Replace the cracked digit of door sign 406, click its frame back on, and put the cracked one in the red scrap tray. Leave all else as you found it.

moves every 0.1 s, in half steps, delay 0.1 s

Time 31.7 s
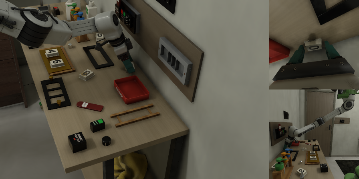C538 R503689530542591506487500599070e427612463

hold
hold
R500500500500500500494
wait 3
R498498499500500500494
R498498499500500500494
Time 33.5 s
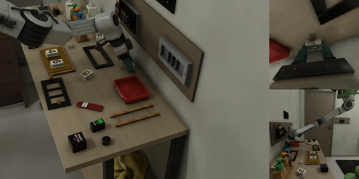C538 R503689530542591506487500599049e427612463

R488482498
R479478497
R479480497
hold
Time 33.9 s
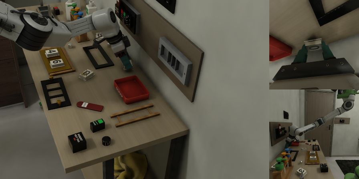C538 R500685529542591506487500599049e427613457

hold
hold
R489494499500498500500
R479490500500494500500e505500478
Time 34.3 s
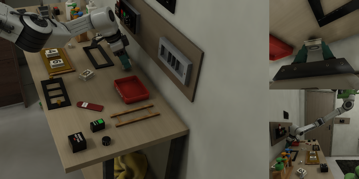C538 R499685529542591506487500599049e427613457

R467486502500484500500
R459484505500474500500
R450484504500468500500
R446484507500464500500
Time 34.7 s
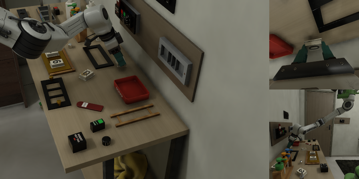C538 R492682530541591512473500596049e428614450

R445484509499462502500e503500456
R445484509499460502500e506496460
R444486510500460500500e504496463
R441488511500462500500
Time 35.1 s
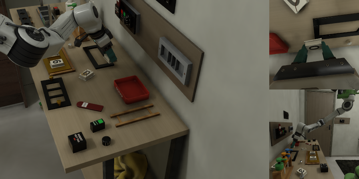C538 R480679531536591522447500585049e428615440

R442488509500462500500
R443488508499462502500
R442490509499462502500
R443490512500462500500e507486479
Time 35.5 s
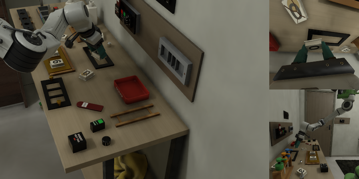C538 R468676533528591531426500567049e428615434

R442492509500462500500e509484480
R441492509500462500500e509484484
R441492509499462502500
R441492509499462502500
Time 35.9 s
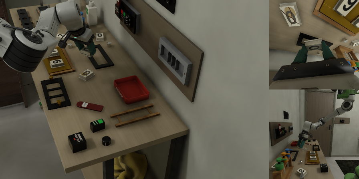C538 R454675535517591538409500541049e430611429

R441494509502462501500
R441496509500462500500
R441498509500462500500
R439498508499460502500e514478503
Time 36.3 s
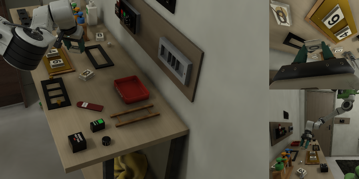C538 R443674537508591541402500518049e431609428

R440500506499460502500e513478505
R440502506500462500500e511480508
R440508506500462500500
R442512507500462500500
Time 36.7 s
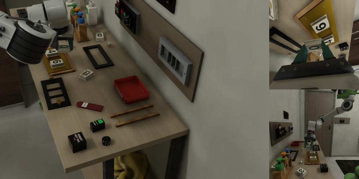C538 R430674538496591542401500489049e434605429

R447520505500462500500
R458528502502466501500
R475534500499474502500
R486532501500484500500
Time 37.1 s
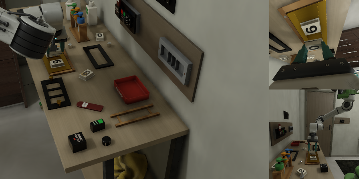C538 R420680539484591539408500462049e435604434

R496526500500492500500
R498520499
R500514500
hold
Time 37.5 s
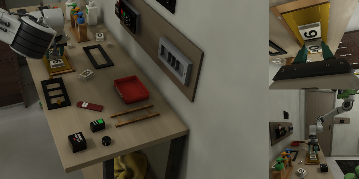C538 R419685539482591538409500458049e434605435

R500502500
hold
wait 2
R499500497
R500502496
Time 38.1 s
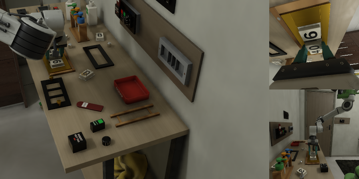C538 R419686539482591538409500459049e434606435

R500506496
R501508498
R500508500
R500506500
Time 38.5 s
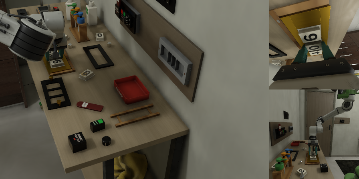C538 R419687538482591538409500459049e433607435

hold
hold
R500502500500500500511
hold
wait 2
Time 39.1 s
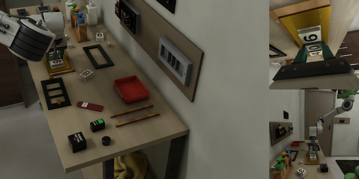C538 R419687539482591538409499459051e433607434

hold
hold
R500496500e505490503
R500484500
R502474492496500498534
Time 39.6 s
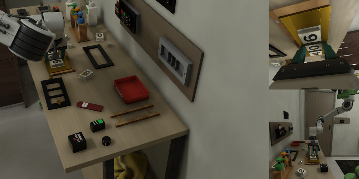C538 R419687539482591538409500459060e433607435

R505470475493500496500
R511474451489500494500
R517482423485502494500
R521490404481502492500
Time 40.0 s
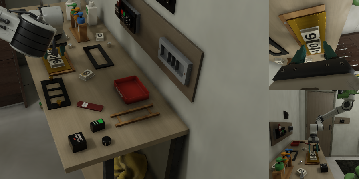C538 R420682533485593534409500459060e436602431

R521494395478502490500e508458443
R523498392478502490500e506456447
R524500390477502492500e504458447
R523502392477502492500e498464449
